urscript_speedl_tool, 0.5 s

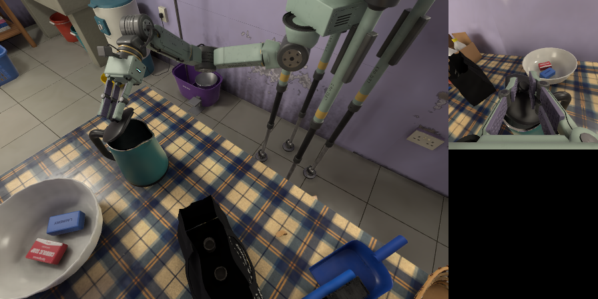R -289 405 396, -20 42 -88, -94 18 30, 22. Camera 675, 0 82 57, 100 0 0

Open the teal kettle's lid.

speedl(in_tool([0.034, 0.050, -0.005, 0.28, -0.12, 0.63]), a=5)
rq_move(219)
